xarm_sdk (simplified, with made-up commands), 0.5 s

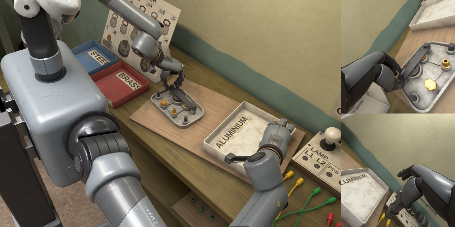R 540 -288 196, 49 19 -85, 73 45 52, 96, tips 17 -13 122, 29 106 123, 6 107 125, -18 107 121. L 513 198 71, 0 2 -100, -97 24 0, 24, tips 16 -26 124, 25 -67 125, 6 -67 125, -13 -40 67. Camera -61 -655 969, 39 58 -72, 84 -54 2
right.set_servo_cartesian([539.9, -287.9, 195.9, 148.7, 4.7, 118.8])
right.set_gripper_position(850)
right.move_thumb(16.9, -12.8, 121.9)
right.move_index(29.1, 106.0, 123.5)
right.move_middle(5.6, 107.0, 124.6)
right.move_ring(-18.0, 106.8, 121.1)
left.set_servo_cartesian([512.6, 198.0, 71.2, 179.9, 0.9, -103.7])
left.set_gripper_position(213)
left.move_thumb(16.2, -26.3, 123.7)
left.move_index(25.3, -66.7, 125.1)
left.move_middle(5.6, -66.9, 124.7)
left.move_ring(-13.1, -40.3, 66.7)

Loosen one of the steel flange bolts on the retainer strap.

right.set_servo_cartesian([540.0, -288.4, 195.6, 148.7, 4.6, 118.8])
right.move_thumb(16.8, -12.7, 121.9)
right.move_index(29.1, 105.9, 123.5)
left.set_servo_cartesian([512.6, 198.1, 69.7, 179.7, 0.7, -106.0])
left.set_gripper_position(0)
left.move_thumb(16.8, -31.0, 123.0)
left.move_index(23.7, -53.1, 125.3)
left.move_middle(5.6, -57.3, 124.8)
left.move_ring(-13.1, -40.3, 66.8)
